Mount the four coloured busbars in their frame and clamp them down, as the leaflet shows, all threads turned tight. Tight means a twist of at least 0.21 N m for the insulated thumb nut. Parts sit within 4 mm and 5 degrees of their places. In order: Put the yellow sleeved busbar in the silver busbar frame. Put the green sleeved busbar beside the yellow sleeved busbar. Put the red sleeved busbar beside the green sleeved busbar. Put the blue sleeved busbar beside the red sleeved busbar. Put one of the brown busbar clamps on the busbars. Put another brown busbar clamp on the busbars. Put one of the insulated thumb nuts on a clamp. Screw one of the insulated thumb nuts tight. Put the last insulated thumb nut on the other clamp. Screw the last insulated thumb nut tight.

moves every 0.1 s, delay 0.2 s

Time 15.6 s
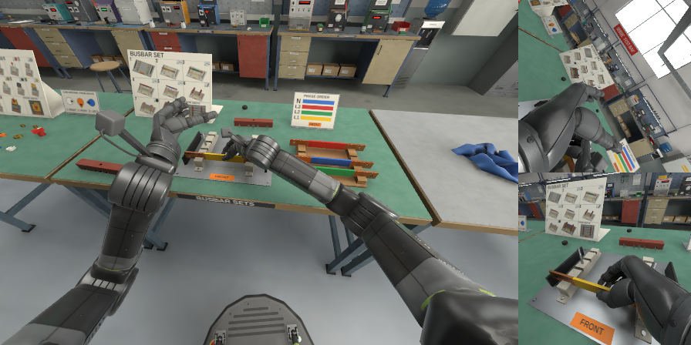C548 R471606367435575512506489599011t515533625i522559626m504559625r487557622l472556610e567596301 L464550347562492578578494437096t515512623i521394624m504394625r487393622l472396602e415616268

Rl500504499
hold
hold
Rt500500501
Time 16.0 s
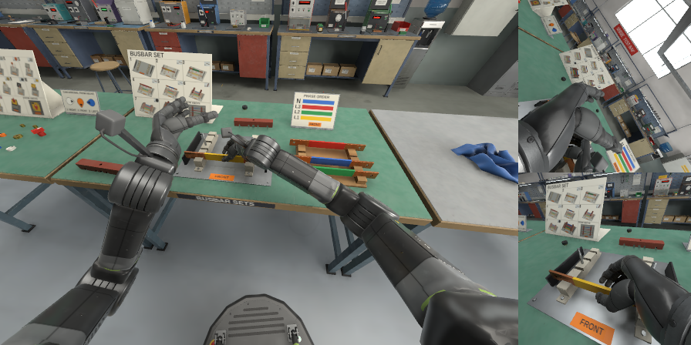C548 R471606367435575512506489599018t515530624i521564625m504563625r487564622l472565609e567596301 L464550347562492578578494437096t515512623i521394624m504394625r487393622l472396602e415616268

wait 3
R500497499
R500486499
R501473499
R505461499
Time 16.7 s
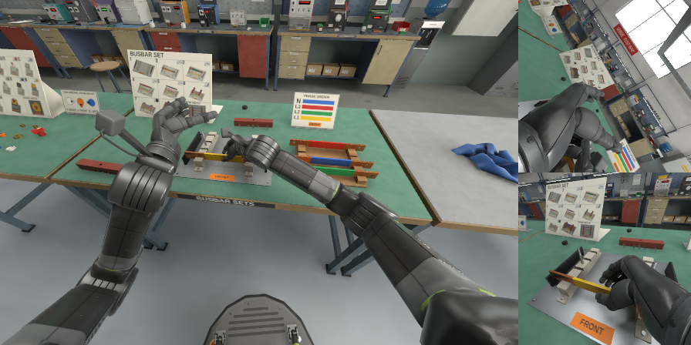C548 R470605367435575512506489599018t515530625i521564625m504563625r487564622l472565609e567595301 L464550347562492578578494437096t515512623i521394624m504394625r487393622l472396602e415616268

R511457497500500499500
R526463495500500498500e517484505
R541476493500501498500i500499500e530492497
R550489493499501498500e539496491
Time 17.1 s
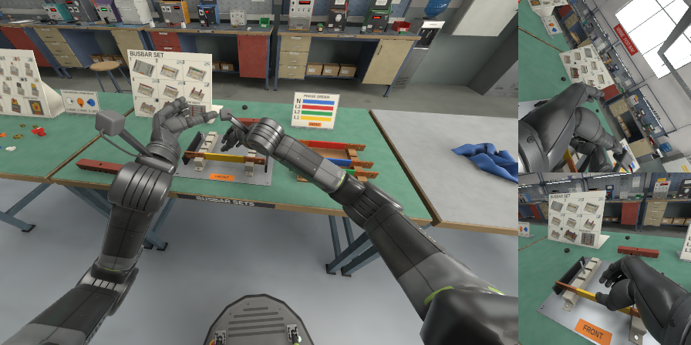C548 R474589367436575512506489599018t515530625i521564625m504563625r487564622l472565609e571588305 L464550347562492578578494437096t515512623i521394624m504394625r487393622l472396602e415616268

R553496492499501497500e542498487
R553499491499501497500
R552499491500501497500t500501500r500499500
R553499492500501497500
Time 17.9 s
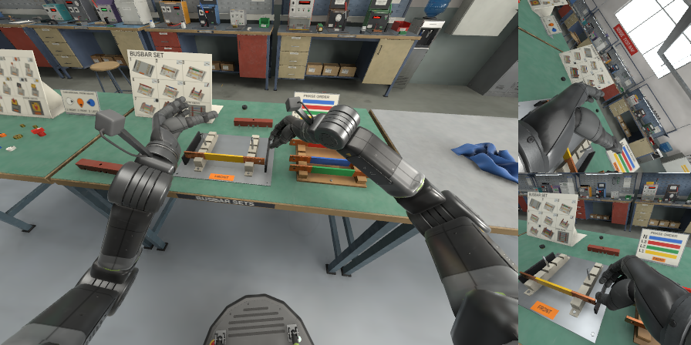C548 R518585361443581514509489599016t515531625i521563625m504563625r487563622l472565609e606583290 L463550347562492578578494437096t515512623i521394624m504394625r487393622l472396602e414616268

R552499492500501497500l500499500 L500499499
R552499492499502497500
R551499491499502497500
R551501491500501497500
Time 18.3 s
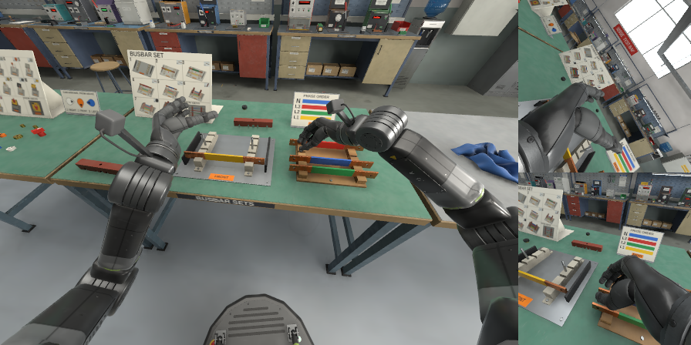C548 R541585357446583515511489599016t515531625i521563625m504563625r487563622l472565609e621577276 L463550347562492578578494437096t515512623i521394624m504394625r487393622l472396602e414616269

R548506492500501497500
R536517494500501497500
R524526496
R511526498
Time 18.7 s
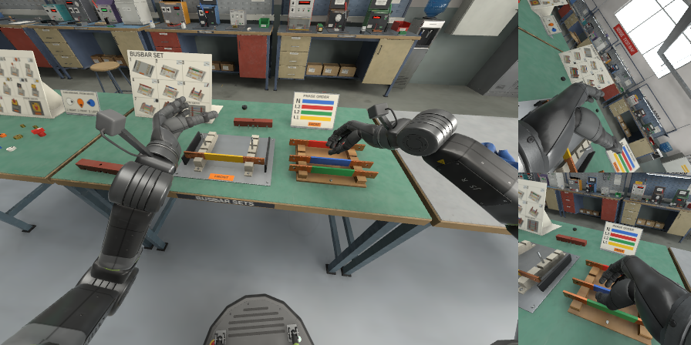C548 R562587354450585516512489599016t515531625i521563625m504563625r487563622l472565609e630570261 L463550347562492578578494437096t515512623i521394624m504394625r487393622l472396602e414616269

R503519499
R499510499
hold
hold
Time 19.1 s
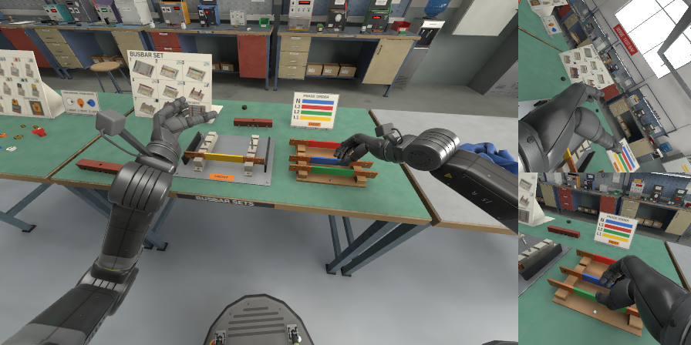C548 R567598353451586515512489599016t515531625i521563625m504563625r487563622l472565609e632570257 L463550347562492578578494437096t515512623i521394624m504394625r487393622l472396602e414616269

hold
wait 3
R498499500
hold
hold
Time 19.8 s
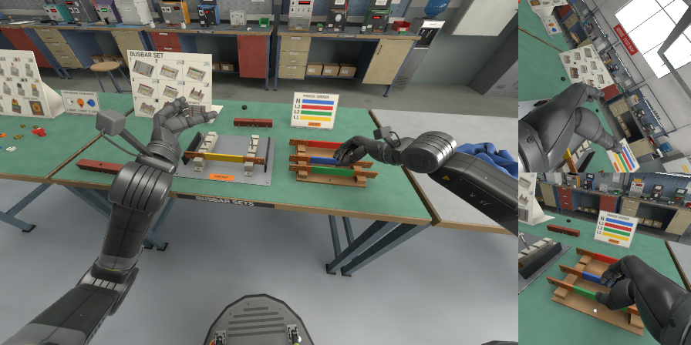C548 R566598354451586515512489599016t515531625i521563625m504563625r487563622l472565609e631570257 L463550347562492578578494437096t515512623i521394624m504394625r487393622l472396602e414616269

hold
R498507499
R497515499499501499500
R497520499
R498519499t500504500i500497500m500498501r500497500l500498500
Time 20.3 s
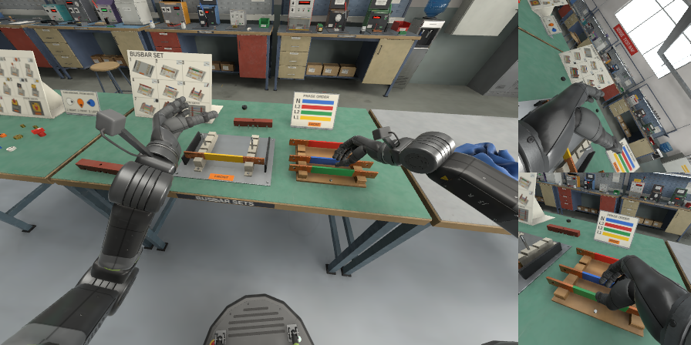C548 R566600354452586515512490599016t515531625i521563625m504563625r487563622l472565609e631572258 L464550347562492578578494437096t515512623i521394624m504394625r487393622l472396602e414616269

R499516499t500506500i500495500m500496501r500495500l500496500
R499512499i500495500m500495500r500495500l500496500
R499506499t500506500i500495500m500494500r500495500l501496500
Rt499506500i500495500m500494500r500495500l501496500
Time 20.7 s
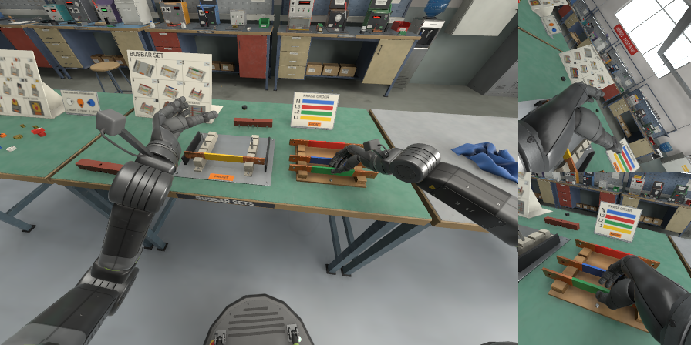C548 R566608353452586515513490599010t515535625i521559625m504560626r487560622l472562609e631574257 L463550347562492578578494437096t515512623i521394624m504394625r487393622l472396602e414616269

R499499500t499506500i500495500m500495500r500495500l500496500
Rt500503499i500498499m500499499r500494500l500495500
Rt501512496i500495498m501498498r500498499l500494500
Rt502520492i499492496m501496497r501497499
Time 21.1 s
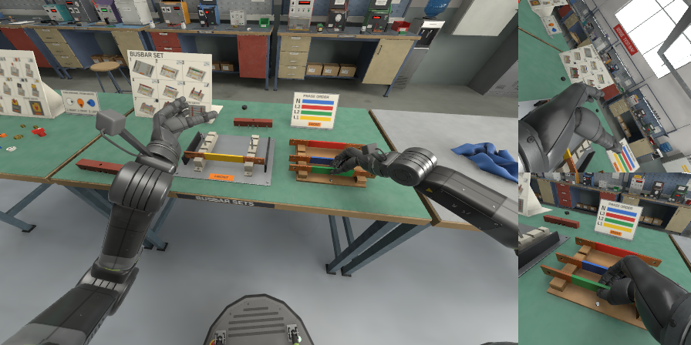C548 R566609354452586515513490599003t515538626i521556626m504555626r487555622l472557609e631574257 L463550347562492578578494437096t515512623i521394624m504394625r487393622l472396602e414616269

Rt502525489i499489495m501494497r501496498
Rl501499500
R499492499t502523490l501498499
R499478499i500488496
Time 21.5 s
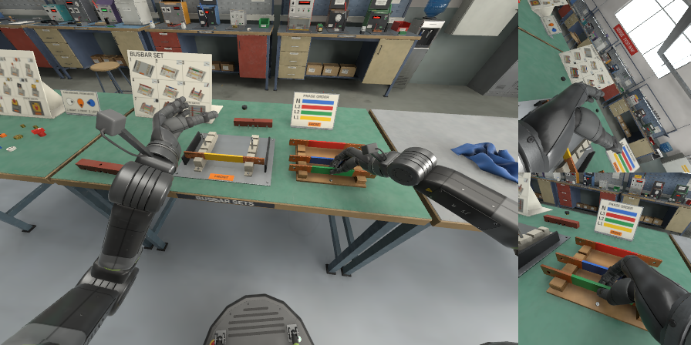C548 R566609354452587515513490599001t516540625i520556625m505555625r487554622l472554609e631574257 L463550347562492578578494437096t515512623i521394624m504394625r487393622l472396602e414616269

R498461500
R497447500
R487448502
R470458507
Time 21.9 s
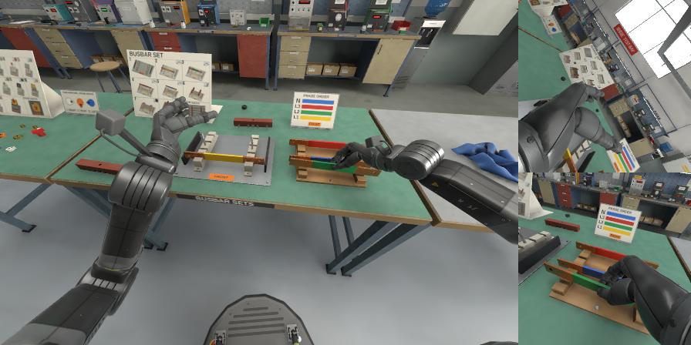C548 R565599353452587515513490599001t516540625i522556626m505555625r488552621l473552609e631571259 L463550347562492578578494437096t515512623i521394624m504394625r487393622l472396602e414616268

R456474511500499500500
R448487513
R445496514501499500500
R445498513
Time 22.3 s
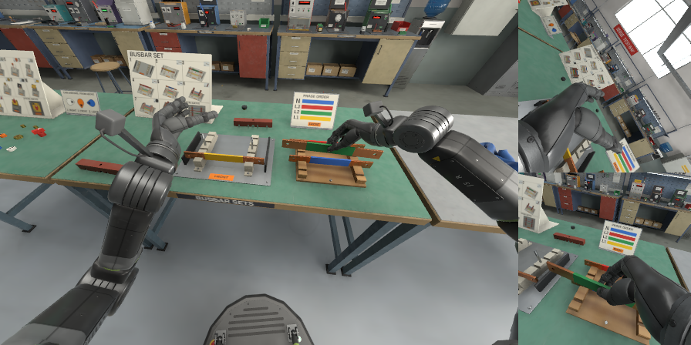C548 R552585357452587514512490599000t516540625i522556626m505554625r488552622l473552608e621576275 L463550347562492578578494437096t515512623i521394624m504394625r487393622l472396602e414616269

R445497512501499500500
R444497513
R445498513501499500500i498487494m500496498l500501500
R445498513
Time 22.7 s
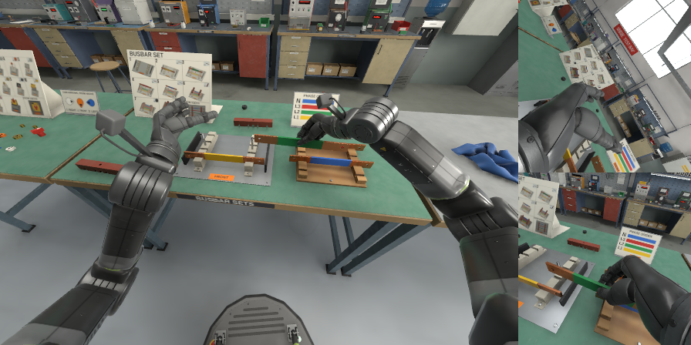C548 R528585363452586514511490599000t516540625i522556626m505554625r488552622l473552608e605580292 L464550347562492578578494437096t515512623i521394624m504394625r487393622l472396602e414616268

R445497513e453503526
R445497513501499500500
R446498512
R446497513
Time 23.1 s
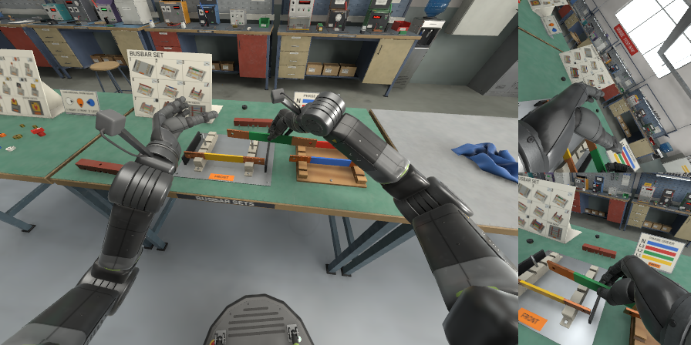C548 R505585370452586514510489599000t516540625i520556625m504555625r488552622l473553608e585581303 L464550347562492578578494437096t515512623i521394624m504394625r487393622l472396602e415616268

R447499513501499500500
R448505512
R458515510e469489507
R474526506501500501500e487490504
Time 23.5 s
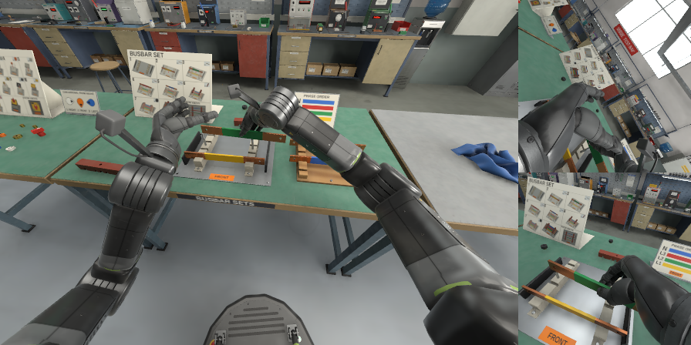C548 R482586376452587514508489599000t516540624i520556625m504555625r488552621l473553608e565577310 L464550347562492578578494437096t515512623i521394624m504394625r487393622l472396602e415616268

R490529503e500494502
R499525500e504500500
R503515500e503503499
R502505499e501502499
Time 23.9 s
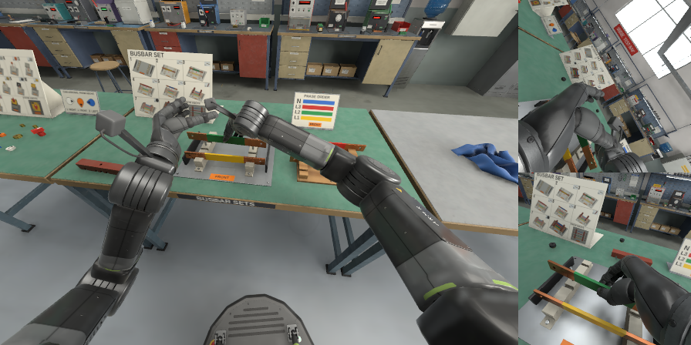C548 R471597378452586514508488599000t516540625i520556625m504555625r488552621l473553608e562575311 L464550347562492578578494437096t515512623i521394624m504394625r487393622l472396602e415616268

hold
hold
hold
hold
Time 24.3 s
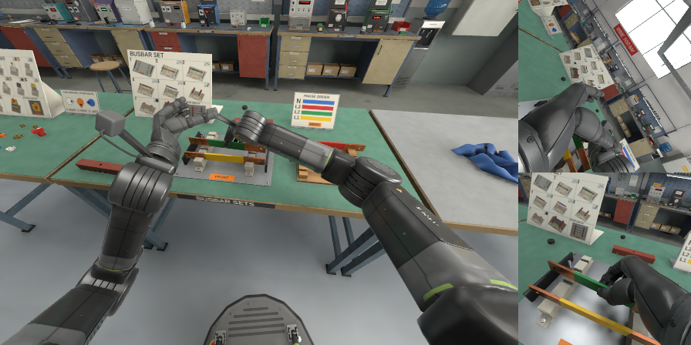C548 R471600379452586514508488599000t516540624i520556625m504555625r488552621l473553608e562575311 L464550347562492578578494437096t515512623i521394624m504394625r487393622l472396602e415616268

hold
hold
R503497499t500522491i500486495m500497499l500501500
hold
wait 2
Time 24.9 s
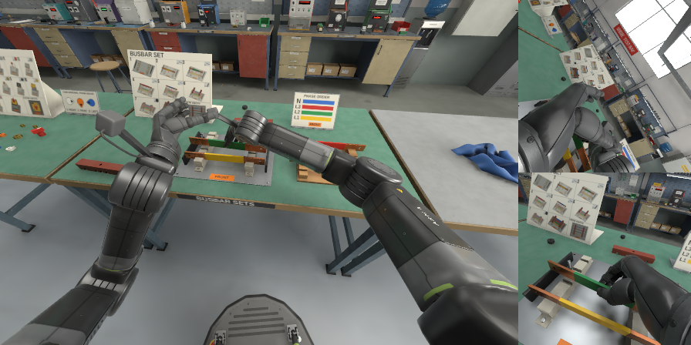C548 R472600379452586514508488599001t516540625i521557626m504555625r488552622l473554608e563576310 L464550347562492578578494437096t515512623i521394624m504394625r487393622l472396602e415616268

R501498498501499500500
R501500497502497500500
R502502497503495500500
R502503497503495501500
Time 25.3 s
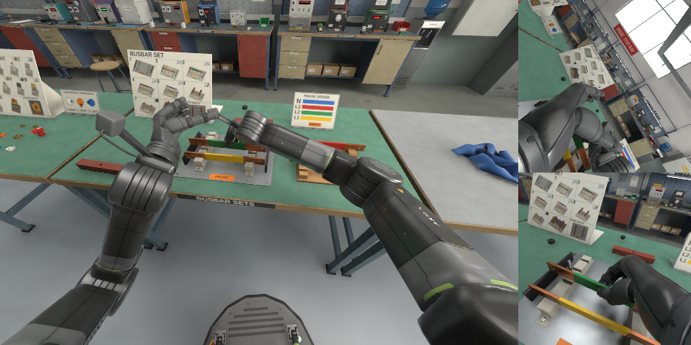C548 R472601378451586514506487599001t516540625i521556626m504555625r487552622l473554608e563576310 L464550347562492578578494437096t515512623i521394624m504394625r487393622l472396602e415616268

R502503498502497501500
R501503498502498500500
R501503499501499500500
R501503499
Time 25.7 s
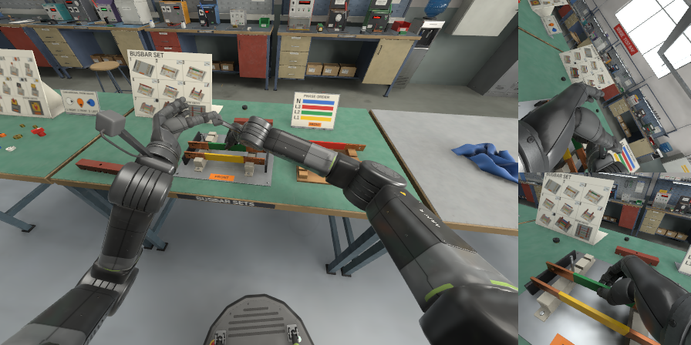C548 R472603378450586515501484599001t516540625i521556626m504555625r487552622l473554608e565578309 L464550347562492578578494437096t515512623i521394624m504394625r487393622l472396602e415616268

R501503499
R501505499
R501498499500500500500
hold
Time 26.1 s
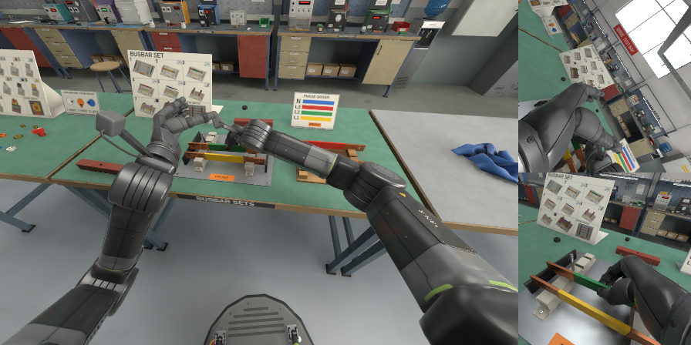C548 R472604378450585515500483599000t516540625i521556626m504555625r488552622l473554608e565579310 L464550347562492578578494437096t515512623i521394624m504394625r487393622l472396602e415616269

hold
hold
hold
hold
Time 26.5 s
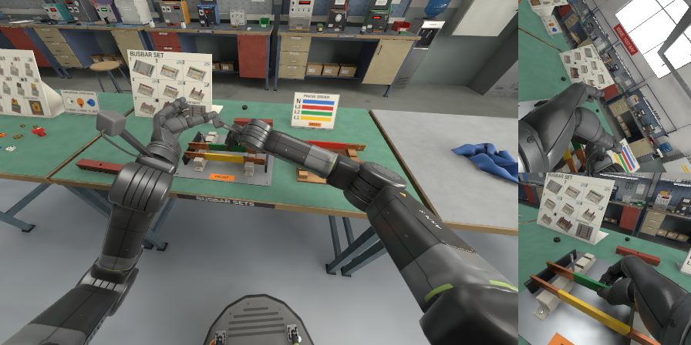C548 R472604378450585515500483599001t516540625i521556626m504555625r487552622l473554608e566578309 L464550347562492578578494437096t515512623i521394624m504394625r487393622l472396602e415616268

R501497499
R500494499500502500500
R500490499500503500500
R499490499501502500500
R500493499
hold
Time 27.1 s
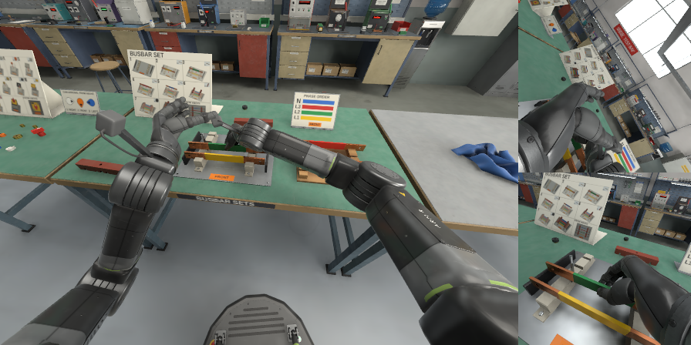C548 R472602378450585516503483599001t516540625i521556626m504555625r487553622l473554608e565577310 L464550347562492578578494437096t515512623i521394624m504394625r487393622l472396602e415616268

hold
R501498499
R501500498500500501500
R501502498499500501500
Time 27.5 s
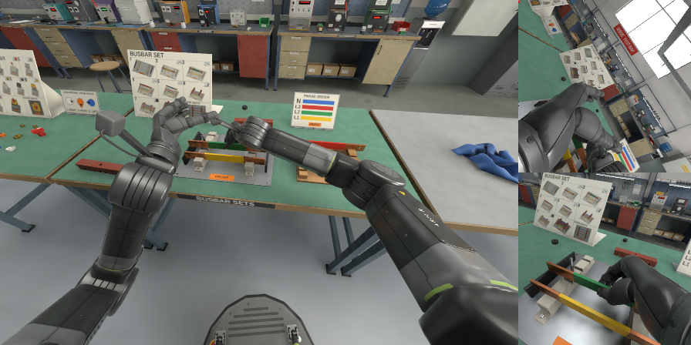C548 R471602378451585516503483598001t516540625i521556626m504555625r487553622l473554608e565577310 L464550347562492578578494437096t515512623i521394624m504394625r487393622l472396602e415616268

R501503498499500501500
R501503499
R501504499
R501503499
